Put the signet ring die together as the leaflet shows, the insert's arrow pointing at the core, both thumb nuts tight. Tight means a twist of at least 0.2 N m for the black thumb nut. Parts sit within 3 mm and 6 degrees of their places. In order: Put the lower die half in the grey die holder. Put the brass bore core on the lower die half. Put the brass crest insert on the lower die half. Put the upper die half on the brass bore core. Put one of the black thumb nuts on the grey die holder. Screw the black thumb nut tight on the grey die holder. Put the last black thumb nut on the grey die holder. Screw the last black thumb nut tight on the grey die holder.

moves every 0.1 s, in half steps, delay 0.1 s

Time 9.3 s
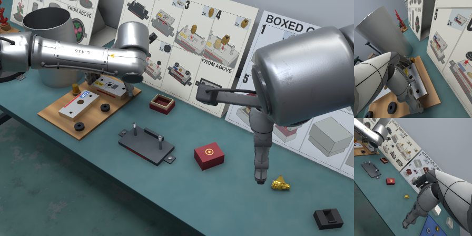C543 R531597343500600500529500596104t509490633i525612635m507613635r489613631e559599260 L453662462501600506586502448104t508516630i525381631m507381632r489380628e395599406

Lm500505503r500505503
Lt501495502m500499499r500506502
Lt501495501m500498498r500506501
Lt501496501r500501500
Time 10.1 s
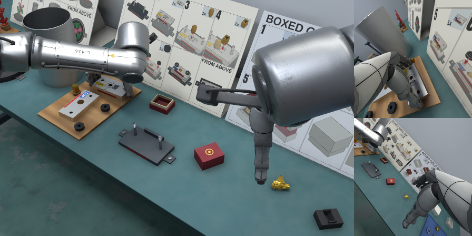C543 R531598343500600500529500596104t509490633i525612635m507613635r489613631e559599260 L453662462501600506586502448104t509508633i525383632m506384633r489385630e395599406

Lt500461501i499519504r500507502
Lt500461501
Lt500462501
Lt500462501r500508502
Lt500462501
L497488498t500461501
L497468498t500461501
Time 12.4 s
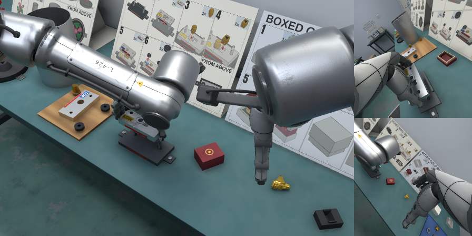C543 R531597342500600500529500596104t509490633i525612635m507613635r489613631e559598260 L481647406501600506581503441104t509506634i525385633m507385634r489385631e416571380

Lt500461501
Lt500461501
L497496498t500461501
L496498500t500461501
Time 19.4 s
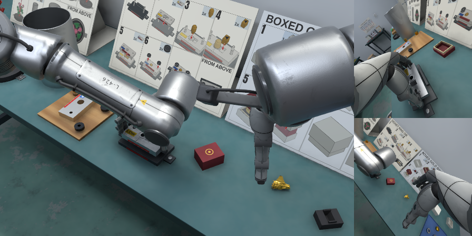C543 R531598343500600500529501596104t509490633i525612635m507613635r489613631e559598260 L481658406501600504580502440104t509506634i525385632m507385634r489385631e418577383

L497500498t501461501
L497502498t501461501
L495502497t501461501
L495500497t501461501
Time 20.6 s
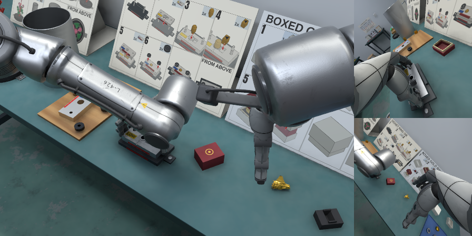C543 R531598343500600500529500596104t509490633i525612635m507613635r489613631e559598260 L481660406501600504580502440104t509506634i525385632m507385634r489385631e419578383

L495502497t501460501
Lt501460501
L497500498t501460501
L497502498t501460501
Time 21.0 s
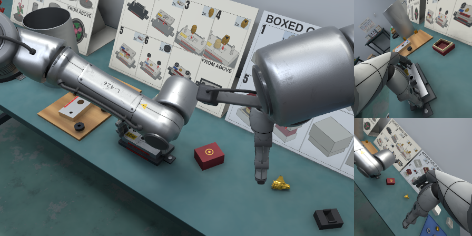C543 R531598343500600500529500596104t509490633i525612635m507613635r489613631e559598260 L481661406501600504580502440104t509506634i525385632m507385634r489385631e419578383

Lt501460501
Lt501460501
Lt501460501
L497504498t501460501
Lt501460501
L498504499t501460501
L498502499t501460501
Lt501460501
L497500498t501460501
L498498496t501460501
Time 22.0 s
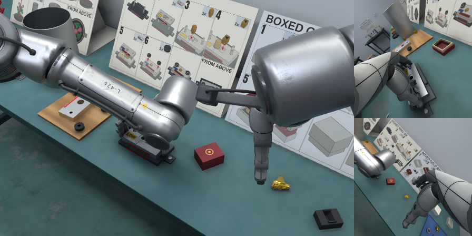C543 R531597343500600500529500596104t509490633i525612635m507613635r489613631e559598260 L481661406501600504580502440104t509506634i525385632m507385634r489385631e419579383

Lt501460501
L494496498t501460501i499520504
Lt501460501
L497500498t501460501
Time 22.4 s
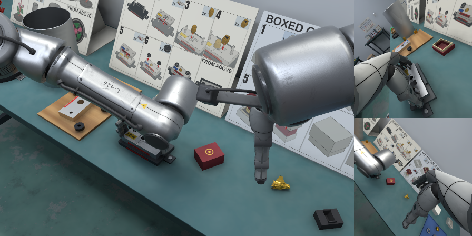C543 R531598343500600500529501596104t509490633i525612635m507613635r489613631e559598260 L481661406501600504580501440104t509507634i525385632m507385634r489385631e419578383

Lt501460501
L497502498t501460501
Lt501460501
L497504498t501460501
L498504499t501460501
L496502500t501460501
L497500501t501460501m500511501
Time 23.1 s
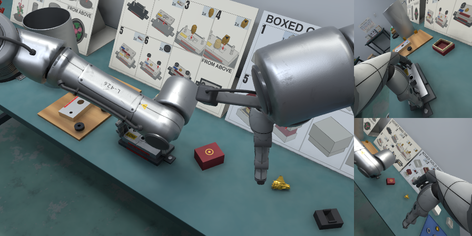C543 R531597343500600500529500596104t509490633i525612635m507613635r489613631e559598260 L481661406501600504580501440104t509507634i525385632m507385634r489385631e419579383

Lt501460501
Lt501460501
L500498500t501460501
Lt501460501
L499496497t501460501
L496496495t501460501
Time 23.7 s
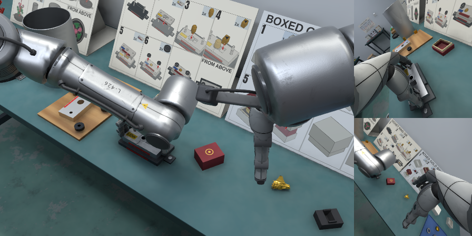C543 R531598343500600500529500596104t509490633i525612635m507613635r489613631e559598260 L481661406501600504580501440104t509506634i525385632m507385634r489385631e419579383

L496498495500500500500t501460501
L498500496t501460501
L499502497t501460501
L498502496t501460501
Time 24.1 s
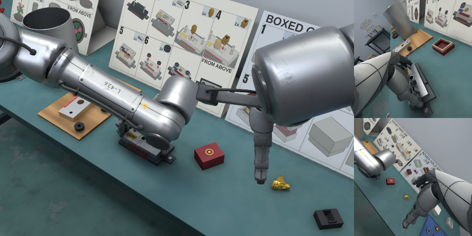C543 R531597343500600500529500596104t509490633i525612635m507613635r489613631e559598260 L481661406501600504580501440104t509506634i525385632m507385634r489385631e419579383

Lt501460501
Lt501460501
L496500495t501460501
L494500494t501460501
L493498496t501460501
L493496496t501460501
L497498498t501460501
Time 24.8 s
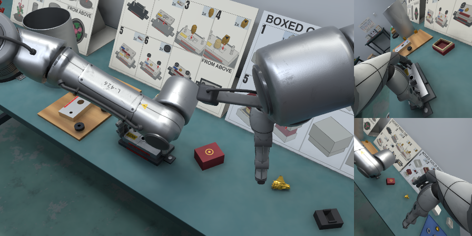C543 R532598343500600500529501596104t509490633i525612635m507613635r489613631e559599260 L481661406501600504580501440104t509506634i525385632m507385634r489385631e419578383

L497500498t501460501m499511501
L497502498t501460501
Lt501460501
L497504498t501460501
L494504498t501460501
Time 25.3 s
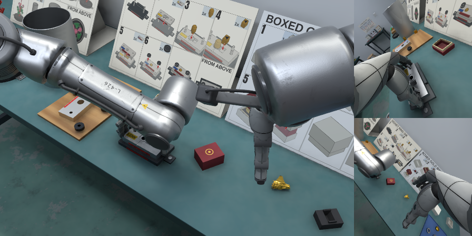C543 R531597343500600500529500596104t509490633i525612635m507613635r489613631e559598260 L481661406501600504580501440104t509506634i525385632m507385634r489385631e419579383

L491500499t501460501
Lt501460501
L496502500t501460501
L498502499t501460501
L498504499t501460501
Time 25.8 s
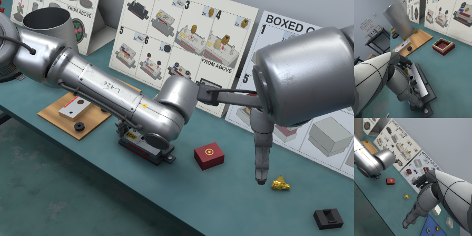C543 R531598343500600500529501596104t509490633i525612635m507613635r489613631e559598260 L481661406501600504580501440104t509506634i525385632m507385634r489385631e419579383

Lt501460501
Lt501460501
L496502500t501460501
L493500503t501460501
Lt501460501
L494498501t501460501
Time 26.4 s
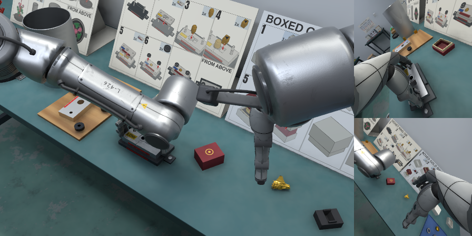C543 R531598343500600500529500596104t509490633i525612635m507613635r489613631e559598260 L481661406501600504580501440104t509507634i525385632m507385634r489385631e419579383

L496498502t501460501
L496500502t501460501
L497500501t501460501
L497502501t501460501
L497504501t501460501r501509502
Lt501460501
L498500503t501460501
L500500504t501460501
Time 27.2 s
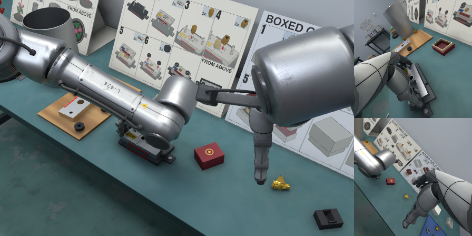C543 R531597342500600500529500596104t509490633i525612635m507613635r489613631e559598260 L481661406501600504580501440104t509507634i525385632m507385634r489385631e419579383

L498500503t501460501
L499496502t501460501
L498498499t501460501
L498500499t501460501
L498502499t501460501
Lt501460501
L498504499t501460501
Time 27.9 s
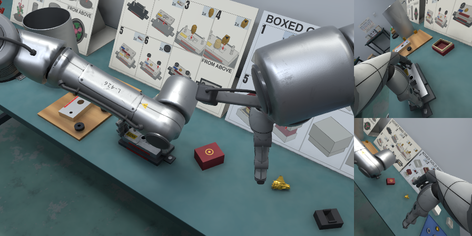C543 R531597343500600500529500596104t509490633i525612635m507613635r489613631e559598260 L481661406501600504580501440104t509506634i525385632m507385634r489385631e419579383

L498502499t501460501
L502500497t501460501
Lt501460501
L500498496t501460501
Lt501460501
Lt501460501
L497500498t501460501
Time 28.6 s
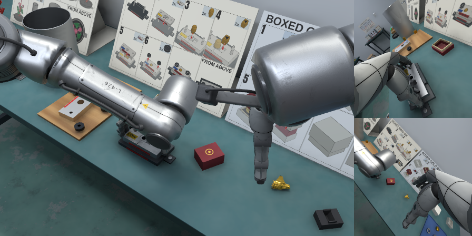C543 R531597343500600500529500596104t509490633i525612635m507613635r489613631e559599260 L482661406501600504580501440104t509506634i525385632m507385634r489385631e419579383

L497502498t501460501r500509502
L497504498t501460501
L498504496t501460501
L499502494t501460501
L497500493t501460501
Lt501460501
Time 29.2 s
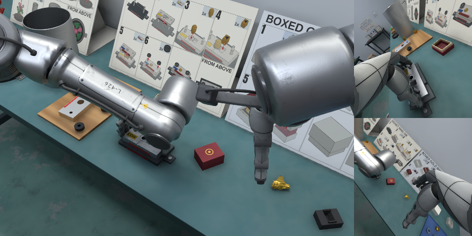C543 R531597343500600500529500596104t509490633i525612635m507613635r489613631e559598260 L481661406501600504580501440104t509506634i525385632m507385634r489385631e419579383

L498502496t501460501
Lt501460501
L498504499t501460501
L498506499t501460501
Lt501460501
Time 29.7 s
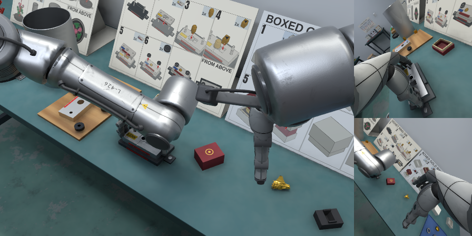C543 R531597343500600500529500596104t509490633i525612635m507613635r489613631e559599260 L481661406501600504580501440104t509506634i525385632m507385634r489385631e419579383

L498504496t501460501
L495502492t501460501
Lt500460501
L494500494t500460501
L494498494t501460501
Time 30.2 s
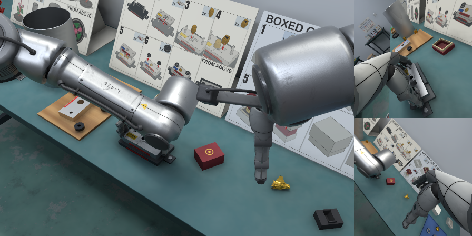C543 R531598343500600500529501596104t509490633i525612635m507613635r489613631e559598260 L481661406501600504580501440104t509506634i525385632m507385634r489385631e419579383

L495500497t501460501
L497502498t501460501
Lt501460501
L497504498t501460501
Lt501460501
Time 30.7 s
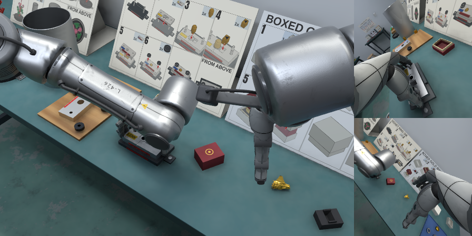C543 R531597343500600500529500596104t509490633i525612635m507613635r489613631e559598260 L481661406501600504580501440104t509506634i525385632m507385634r489385631e419579383

L492500497t501460501
L491500496t501460501
L489500495t501460501
L489498498t501460501
L496498500t501460501
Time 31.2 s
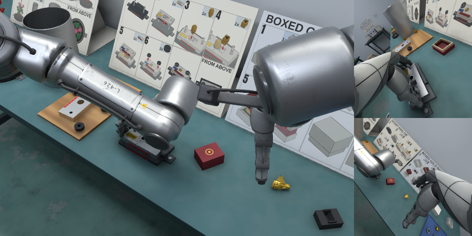C543 R532598343499600500529501596104t509490633i525612635m507613635r489613631e559598260 L481661406501600504580501440104t509507634i525385632m507385634r489385631e418579384

L497500501t501460501
L496502500t501460501
L496502500t501460501
L497504501t501460501
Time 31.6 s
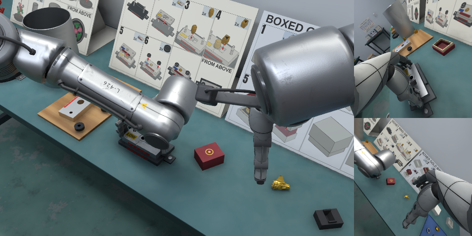C543 R531597342500600500529500596104t509490633i525612635m507613635r489613631e559598260 L481661406501600504580501440104t509506634i525385632m507385634r489385631e418579384

L496504500t501460501
L493500500t501460501
L490500501t501460501
Lt501460501
L491498503t501459501
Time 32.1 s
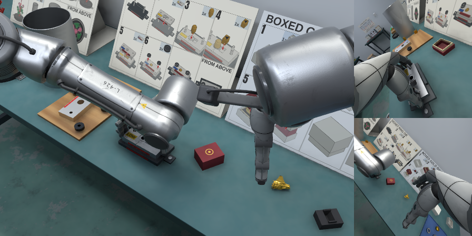C543 R532598343500600500529501596104t509490633i525612635m507613635r489613631e559598260 L481661406501600504580501440104t509507634i525385633m507385634r489385631e418579384

L494498501t501459501
L497500501t502459502i499519504
L497502501t502459502
Lt502459502
L497504501t502458502
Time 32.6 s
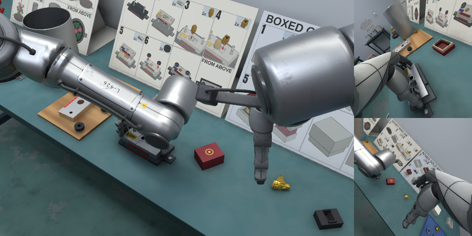C543 R531597343500600500529500596104t509490633i525612635m507613635r489613631e559598260 L481661406501600504580501440104t509507634i525386633m507386634r489386631e418579384

L496502502t502458501r500508502
L495500504t502458501
L494500506t502459501
L494498506t502459501
L498498503t502458501
L499498502t502458501
L497500501t502459501
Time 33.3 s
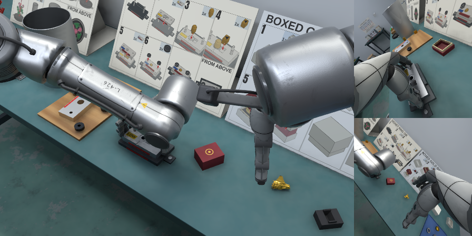C543 R531598343500600500529500596104t509490633i525612635m507613635r489613631e559598260 L481661406501600504580501440104t509507634i525386633m506386634r488386631e418579384

L497502501t502459501
L497504501t501459501
Lt501459501
L496502502t501459501
L498500503t501459501
Lt501459501
L498498503t501459501
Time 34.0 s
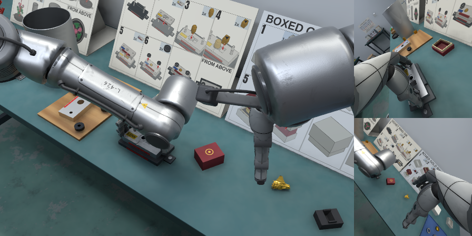C543 R531597342500600500529500596104t509490633i525612635m507613635r489613631e559598260 L481661406501600504580501440104t509507634i524385633m506385634r488386631e419580384

L499498502t501459501
L500498500t501459501
L498500499t501459501
L498502499t501459501
Lt501459501
L498504499t501459501
L500502500t501459501
L502500497t501459501
Lt500459501
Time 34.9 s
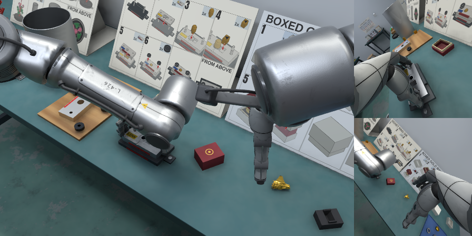C543 R531597343500600500529500596104t509490633i525612635m507613635r489613631e559598260 L481661406501600504580501440104t509506634i524385633m506385634r488385631e419580384

L502498497t500459501
L498498499t500460501r501509502
Lt500460501
L497502498t500460501
Lt500460501
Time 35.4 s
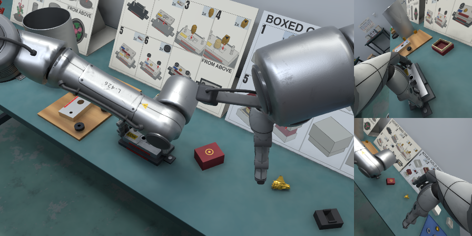C543 R531597343500600500529500596104t509490633i525612635m507613635r489613631e559599260 L482661406501600504580501440104t509506634i525384632m506385634r489385631e419580384

L498504499t500460501
Lt500460501
L497500493t500460501
Lt500460501
L499500494t500460501
L497498493t500460501
L496498495t500460501
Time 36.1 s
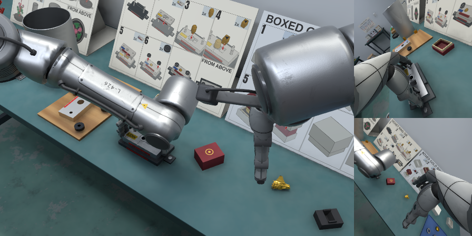C543 R531598343500600500529501596104t509490633i525612635m507613635r489613631e559599260 L481661406501600504580501440104t509506634i525384632m507384634r489385631e419580383

L495500497t500460501
L495502497t500460501
Lt500460501
L497504498t500460501
L495502497t500460501
L494500494t500460501
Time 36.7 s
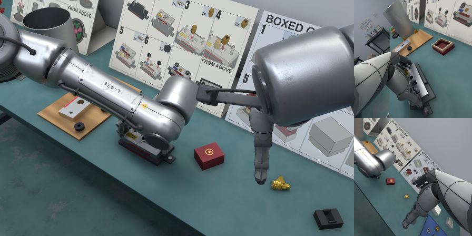C543 R531597343500600500529500596104t509490633i525612635m507613635r489613631e559598260 L481661406501600504580501440104t509506634i525384632m507385634r489385631e419579384

L495500497t500460501
L497502498t500460501
L497504498t500460501
Lt500460501
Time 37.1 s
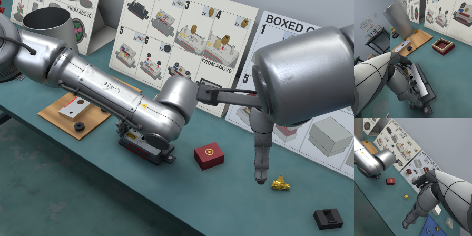C543 R531597343500600500529500596104t509490633i525612635m507613635r489613631e559598260 L481661406501600504580501440104t509506634i525384633m507385634r489385631e419579384

L497506498t500460501
L493504496t500460501
L493502496t500460501
Lt500460501
L493502496t501460501
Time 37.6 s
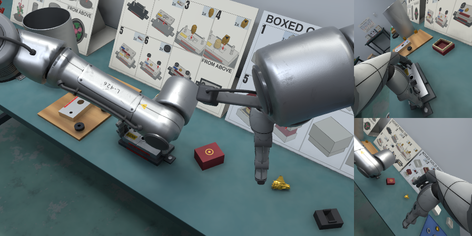C543 R531598343500600500529500596104t509490633i525612635m507613635r489613631e559598260 L481661405501600504580501440104t509506634i525385633m507385634r489385631e418579384

Lt501460501
Lt501460501r499509502
L492502497t501460501
Lt501460501
Lt501460501
Lt501460501
Lt501460501
Lt501460501
L497496498500500500500t501460501
Lt501460501
Lt501460501i498520504
Lt501460501
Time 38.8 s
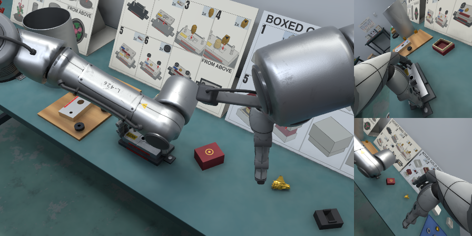C543 R531598343500600500529501596104t509490633i525612635m507613635r489613631e559598260 L481661406501600504580501440104t509506634i525385633m507385634r489385631e418579384

Lt501460501
L497496498t501460501
Lt501460501
Lt501460501
Lt501460501
Lt501460501
Lt501460501r500509502
Lt501460501
Lt501460501
L497498498t500470503i499515504m500509501r500506501
Lt500490502i500505502m500503501r500502501
Lt500501500i500499500m500499500r500499500
Lm500499499
Li500500499m500499499r500499499
Lt500499500i500499499m500499499r500499499
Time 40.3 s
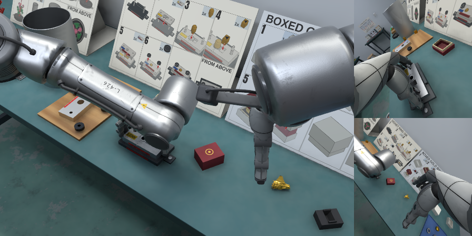C543 R531597343500600500529500596104t509490633i525612635m507613635r489613631e559598260 L481661406501600504580501440104t509509633i525382632m507383633r489384631e418579384

Lt500502500i500497498m500497498r500497498
Lt499509496i500492495m500494496r500494496
Lt498514493i500492494m500493495r500494496
Lt499509494i500495496m500496497r500496497
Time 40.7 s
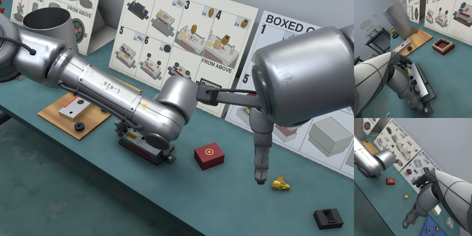C543 R531597343500600500529500596104t509490633i525612635m507613635r489613631e559598260 L481661405501600504580501440104t508513632i525377628m507378630r489379628e418579384

Lt500504497i500499499m500499500
L498498499i500501501m500501501
Li500502502
Li500502502
Li500502502
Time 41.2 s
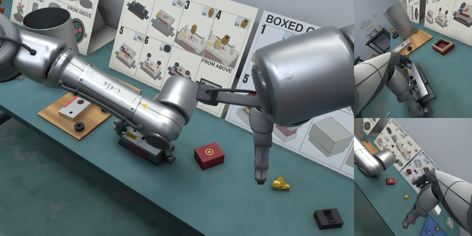C543 R531598343500600500529500596104t509490633i525612635m507613635r489613631e559598260 L481661406501600504580501440104t508520627i525375627m507376629r489376626e419580384

hold
L497496498
L494486498
L491472499
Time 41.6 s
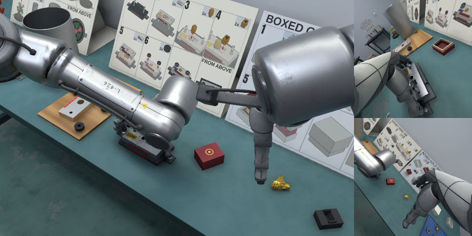C543 R531598343500600500529500596104t509490633i525612635m507613635r489613631e559598260 L481660405501600504580501440104t508520627i525377629m507377629r489376626e419579384

L494454498
L497444498e499468483
L497448498e501468479
L498460499
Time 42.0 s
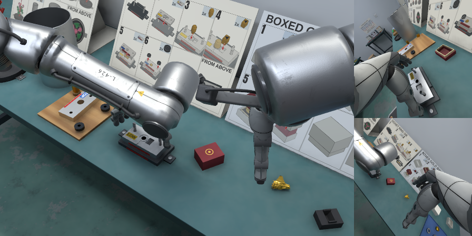C543 R531597343500600500529501596104t509490633i525612635m507613635r489613631e559598260 L480651405501600504580501440104t508520627i525377629m507377629r489376626e417574383

L498478499
hold
hold
hold
hold
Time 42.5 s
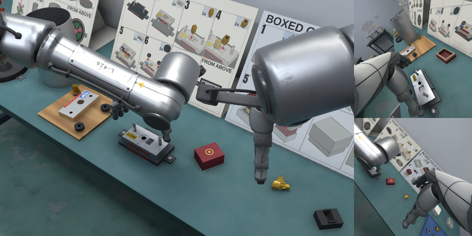C543 R531597343500600500529500596104t509490633i525612635m507613635r489613631e559598260 L481648405501600504580501440104t508520627i525377629m507377629r489376626e416571381

Lt500499501i498502501m499508502r500502500
Lt500496503i495505503m498536499r499524503
Lt501493505i493508505m498562480r499563488
Lt501490505i493509504m500563457r500574459
Lt501493503m502538458r501550448
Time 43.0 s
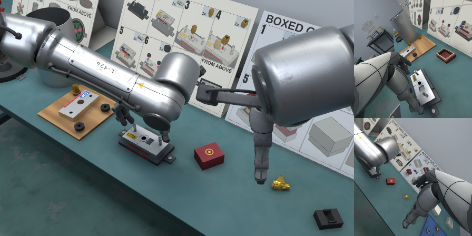C543 R531597343500600500529500596104t509490633i525612635m507613635r489613631e559598260 L481648405501600504580501440094t508515631i519383632m504428619r487423623e416571381

Lm502514475r502518463
Lr501503486
Lm500501494r501501493
hold
